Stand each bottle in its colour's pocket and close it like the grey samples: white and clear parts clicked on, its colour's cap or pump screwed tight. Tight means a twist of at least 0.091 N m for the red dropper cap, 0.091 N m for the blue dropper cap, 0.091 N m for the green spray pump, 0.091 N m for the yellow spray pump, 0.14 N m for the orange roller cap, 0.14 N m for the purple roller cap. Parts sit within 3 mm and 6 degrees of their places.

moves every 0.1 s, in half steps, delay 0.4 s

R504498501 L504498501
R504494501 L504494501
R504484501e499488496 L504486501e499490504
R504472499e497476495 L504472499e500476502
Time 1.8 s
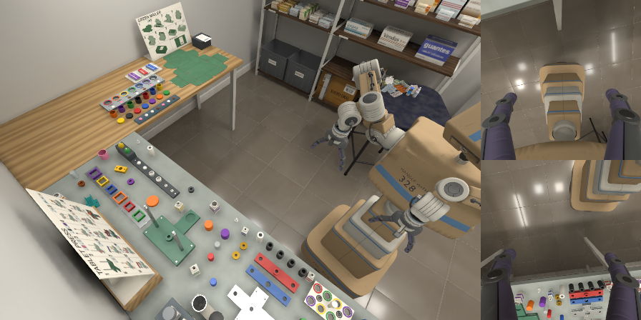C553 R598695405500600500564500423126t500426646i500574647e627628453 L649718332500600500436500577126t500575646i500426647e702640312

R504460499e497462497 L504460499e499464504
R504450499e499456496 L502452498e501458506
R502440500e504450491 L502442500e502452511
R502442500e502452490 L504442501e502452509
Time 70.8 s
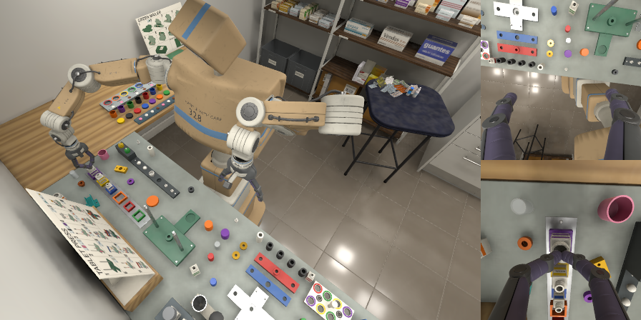C553 R324748426500600500564500577000t500494645i500507647e354648462 L507671352500600500413500549126t500575646i500426647e562592355

Rt500514493i500480489
Rt500519490i500474484
Ri500474485
R504488501500502500500
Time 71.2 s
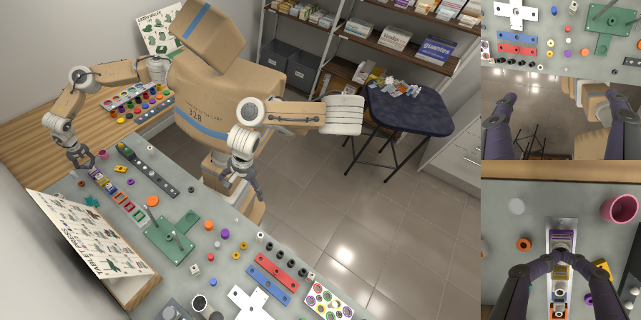C553 R323750426500600500564500577000t500494645i500506646e354649461 L507671352500600500413500549126t500575646i500426647e562592355

R504470501500508500500t500518490
R504460501502532502500t500513493i500479488
R504462501501558504500t500497499i500498497
R506468499503582505500t500481501i500516501
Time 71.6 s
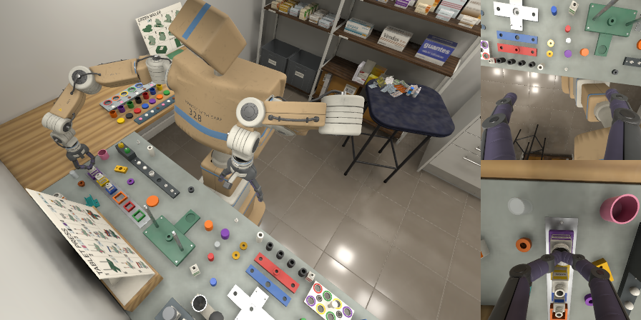C553 R323750426500600500564500576000t500495645i500505645e354649461 L507671352500600500413500549126t500575646i500426647e562592355

R506470499503598507500t500478501i500521501
R511476496502606509500i500520502
R516484493500608508500
R521494490500606510500
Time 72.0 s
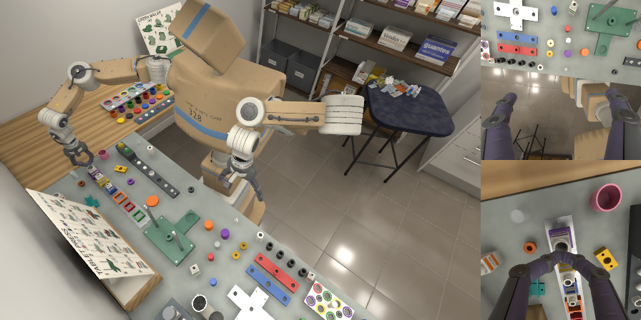C553 R323743426498600501583501555000t500493645i500506645e354646463 L507671352500600500413500549126t500575646i500426647e562592355

R521502490498606510500
R521508490497610512500
R518512492495608513500
R518514492495608513500
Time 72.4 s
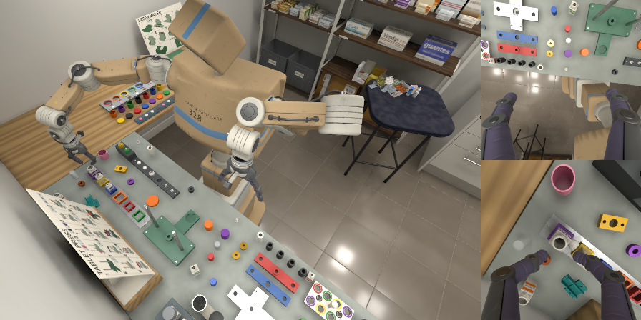C553 R325740425495600504599506485037t500473646i500526647e353647464 L507671352500600500413500549126t500575646i500426647e562592355

R518514492493610515500
R518514492493610515500e507516479
R516516493492606517500
R513520495490606516500
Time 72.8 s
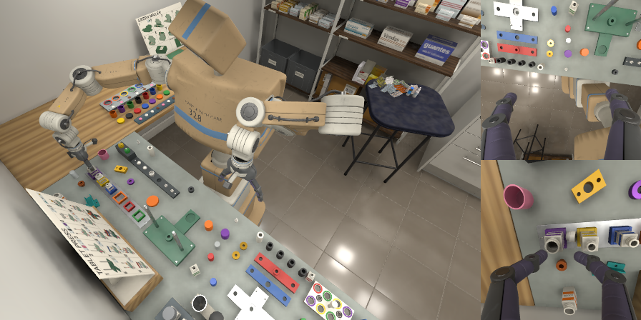C553 R328742423490599507560512421038t500472646i500527647e354650462 L507671352500600500413500549126t500575646i500426647e562592355

R511524496490602518500e509518477
R509524498491586514500e509514477
R504522499493562513500
R504514501494536507500
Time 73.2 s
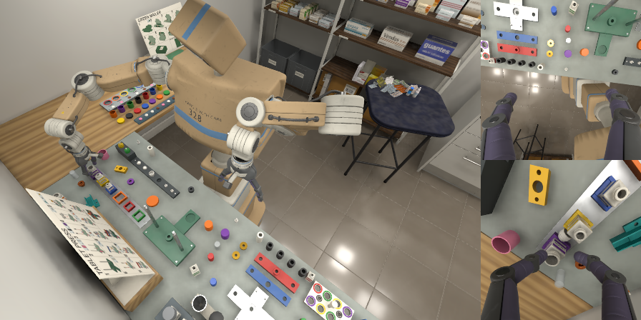C553 R331746421487599511489510401038t500472646i500527647e355654459 L507671352500600500413500549126t500575646i500426647e562592355

R504504501
hold
hold
hold
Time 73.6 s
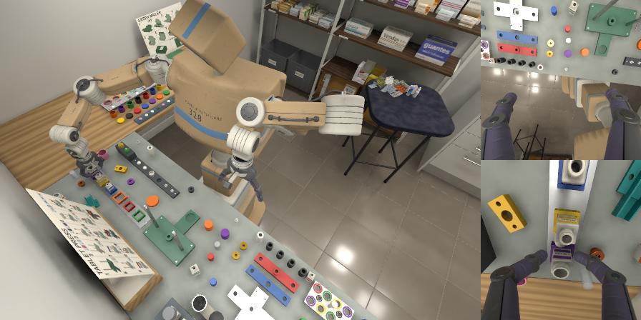C553 R332752421484598514437500422038t500472646i500527647e357658456 L507671352500600500413500549126t500575646i500426647e562592355

hold
hold
R502494502
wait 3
R504498501
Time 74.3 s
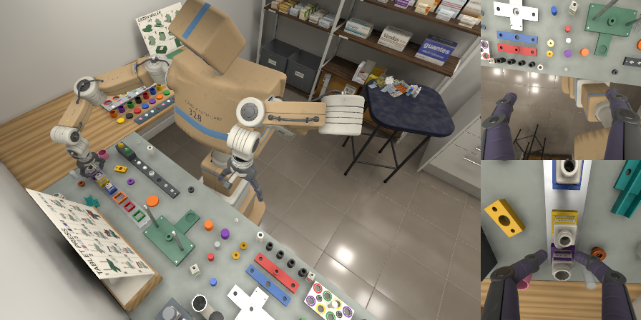C553 R332752421484598513436500423038t500472646i500527647e357658456 L507671352500600500413500549126t500575646i500426647e562592355

R504504501503502503500
R504508501505506505500
R502508498505506507500
R502508498505506507500
R504508501505504505500
R504508501505504505500
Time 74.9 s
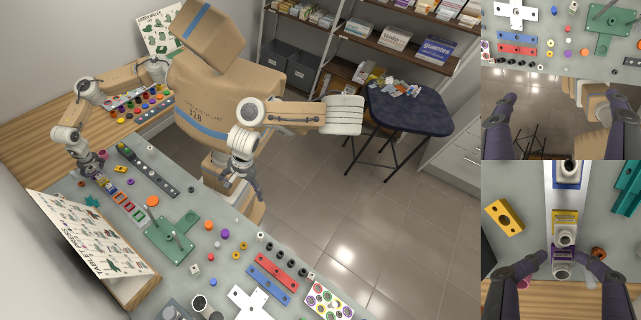C553 R332753421483598515435500424038t500472646i500527647e357659454 L507671352500600500413500549126t500575646i500426647e562592355

R504508501503504505500
R504510501
R504510501
R502508500
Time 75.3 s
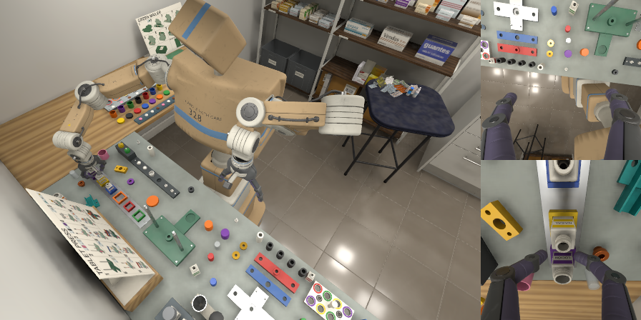C553 R332755421480596518433500426038t500472646i500527647e359661452 L507671352500600500413500549126t500575646i500426647e562592355

R502508502
R503508503
R504510501
R504510501
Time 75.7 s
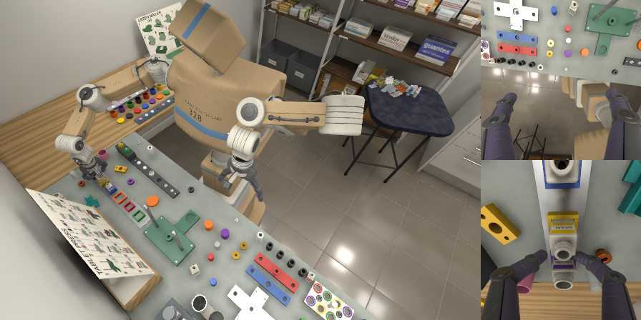C553 R332757421479596520431500427038t500472646i500527647e360662450 L507671352500600500413500549126t500575646i500426647e562592355

R502508500
R502508502
R502508502
R503508503
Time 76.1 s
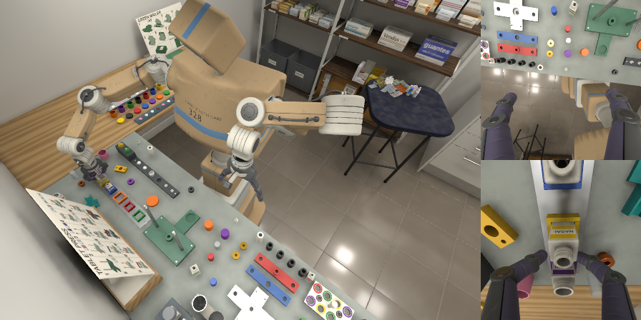C553 R332760421479596520431500427038t500472646i500527647e361664449 L507671352500600500413500549126t500575646i500426647e562592355

R504506501
hold
hold
hold
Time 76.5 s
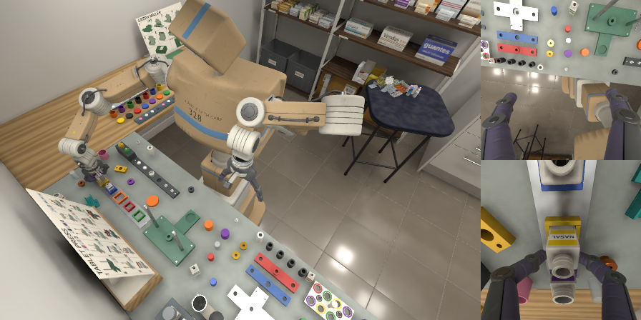C553 R332762421479596520431500427038t500472646i500527647e361665448 L507671352500600500413500549126t500575646i500426647e562592355

Rt500504500i500495500
hold
Rt500504500i500495500
Rt500504500i500495500
Rt500504500i500495500
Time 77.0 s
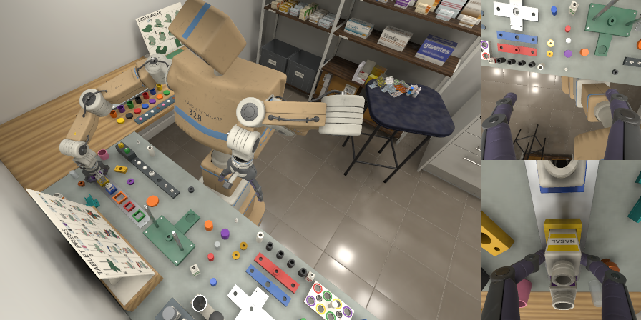C553 R332763420479596520431500427038t500472646i500527647e362666448 L507671352500600500413500549126t500575646i500426647e562592355

Rt500504500i500495500
Rt500504500i500495500
Rt500502499i500496498
Rt500506498i500490496
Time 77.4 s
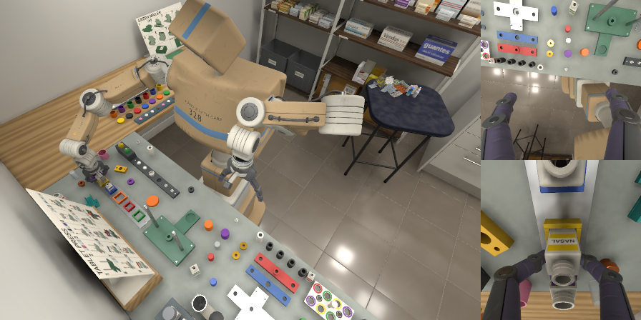C553 R332763420479596520431500427027t500478646i500521647e362666448 L507671352500600500413500549126t500575646i500426647e562592355

Rt500510496i500484493
R502490502t500511496
R502464502t500511496i500485495
R502436500
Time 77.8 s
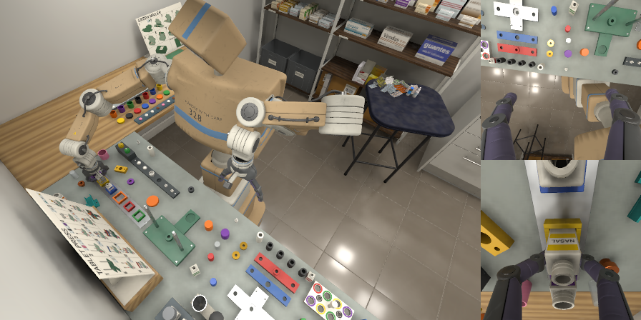C553 R332763420479596520431500427023t500479646i500519647e362666448 L507671352500600500413500549126t500575646i500426647e562592355

R504412501e479442510
R502408502499498496500e480426508
R499422506492488480500e480426526
R494446509484472462500e481446539
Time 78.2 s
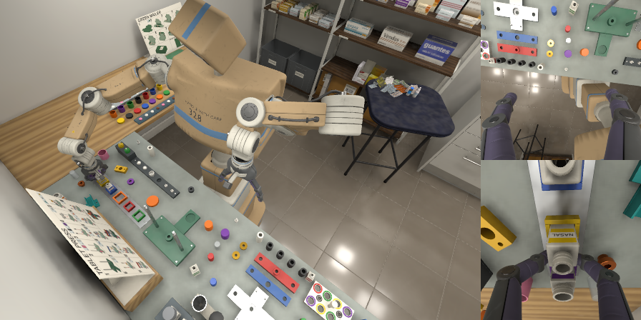C553 R332759420479596520431500427021t500480645i500518646e361665449 L507671352500600500413500549126t500575646i500426647e562592355

R491464512483442457500e485464540
R489474512483414464500e492474527
R492478510485398476500
R492482507488392489500
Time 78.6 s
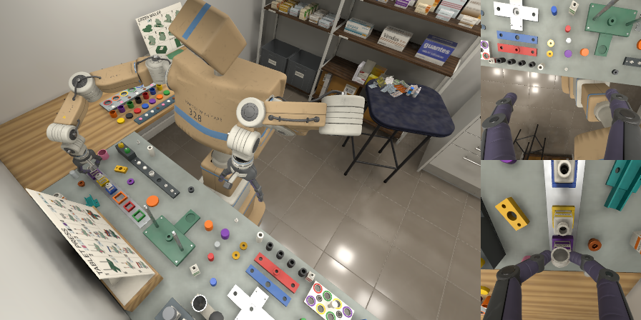C553 R332742421490599513439504421021t500480645i500518646e355649456 L507671352500600500413500549126t500575646i500426647e562592355

R494486507492390498500
R496488507495390505500
R496490507498392508500
R496492507500392510500
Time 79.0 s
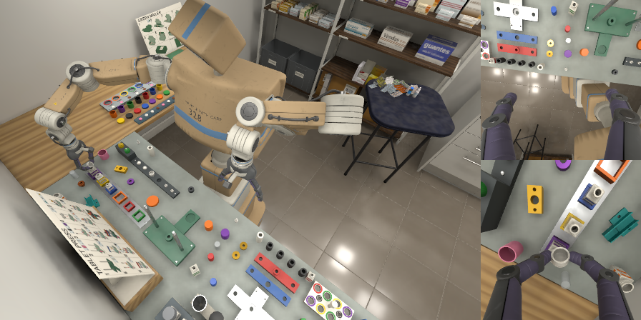C553 R330739422504600501492502400021t500480645i500518646e354645461 L507671352500600500413500549126t500575646i500426647e562592355

R496492507505392513500
R496494507509390516500
R497494505515390518500e498498500
R499496506519394518500e498508502
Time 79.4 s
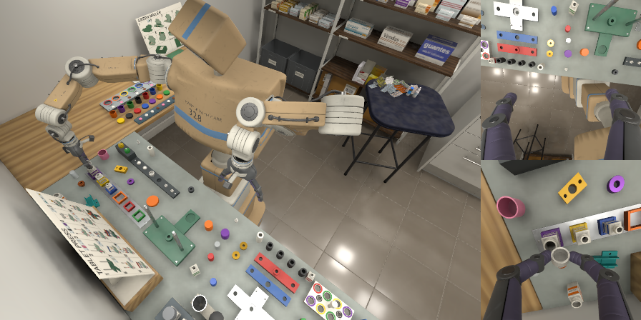C553 R328737423500600501564500423021t500480645i500518646e353642464 L507671352500600500413500549126t500575646i500426647e562592355

R499498506524396522500
R499500506530396523500
R499500504538398525500
R501502504543402526500e505506456
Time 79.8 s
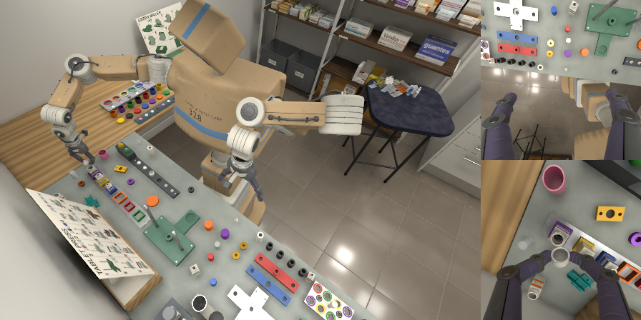C553 R326737425488599504599513489021t500480645i500518646e353640465 L507671352500600500413500549126t500575646i500426647e562592355

R501506504551408530500
R503512507558418535500
R503520505565432547500
R505528503561450556500
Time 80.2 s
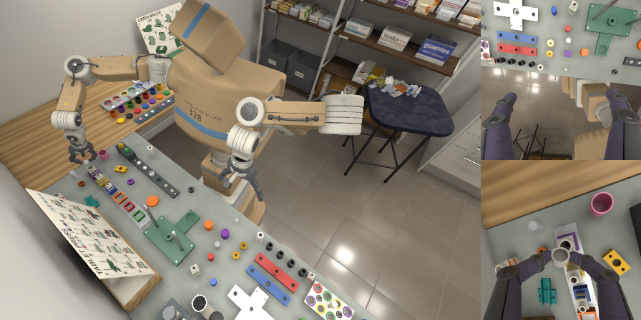C553 R325737426467594510577521561021t500480645i500518646e354640463 L507671352500600500413500549126t500575646i500426647e562592355

R507530497538478559500
R509526496511500552500e594596400
R508514500499504533500e567556439
R504500501497502514500
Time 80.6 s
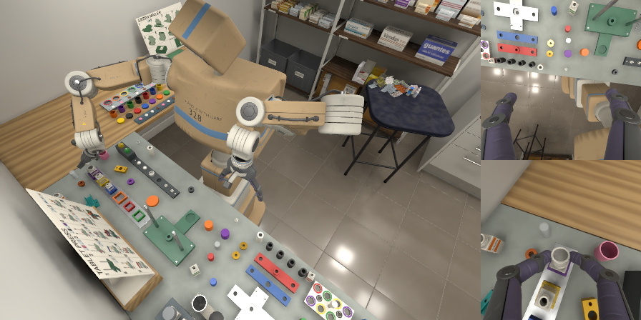C553 R324740427435574520529499596021t500480645i500518646e358645447 L507671352500600500413500549126t500575646i500426647e562592355

hold
hold
R502498502
hold
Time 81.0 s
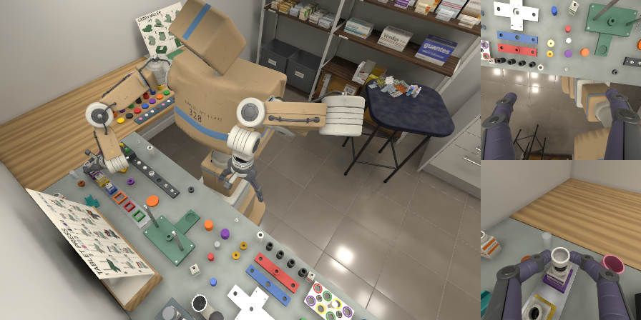C553 R325744426416549524526497597021t500480645i500518646e374662426 L507671352500600500413500549126t500575646i500426647e562592355

R502498502
hold
hold
hold
R502500502
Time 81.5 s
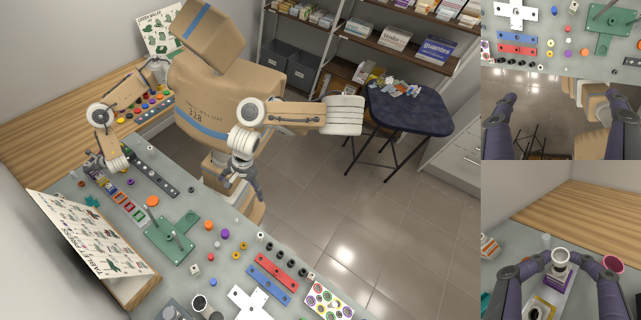C553 R325744426416549524526497596021t500480645i500518646e374662426 L507671352500600500413500549126t500575646i500426647e562592355

R501506504
R501508504
R502508502
R503510503
R503510503
R502508502
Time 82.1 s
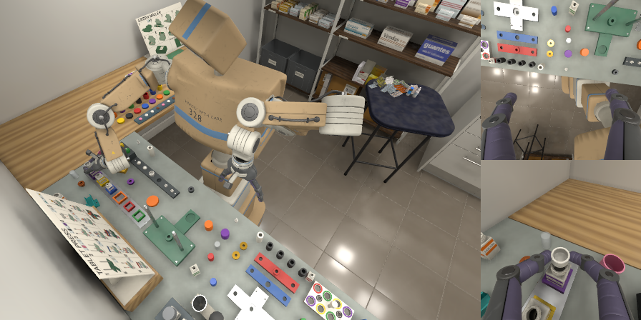C553 R325746427416549524526497596021t500480645i500518646e375663426 L507671352500600500413500549126t500575646i500426647e562592355

R502508502
R502506502
R502496502
hold
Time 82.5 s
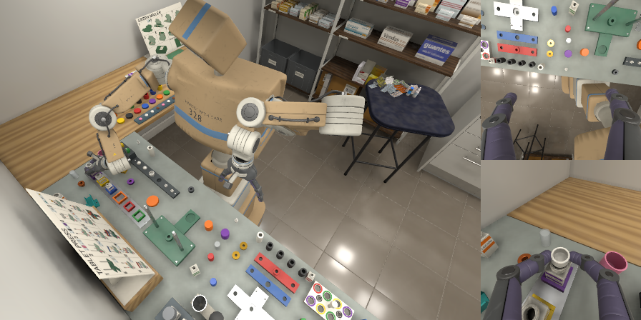C553 R325748427416549524526497596021t500480645i500518646e376665426 L507671352500600500413500549126t500575646i500426647e562592355

hold
hold
hold
hold
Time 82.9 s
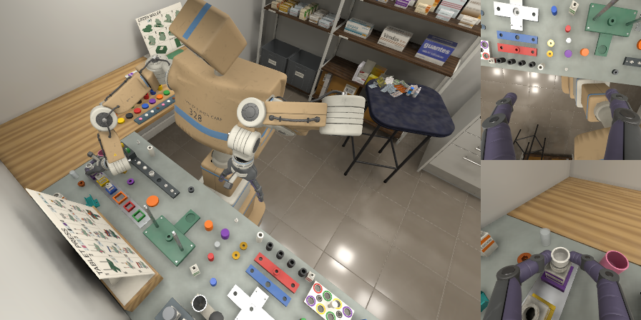C553 R325748427416549524526497596021t500480645i500518646e376666426 L507671352500600500413500549126t500575646i500426647e562592355

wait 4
R502500502
R502502502
R502504500
hold
hold
R502502502t500512496i500483494
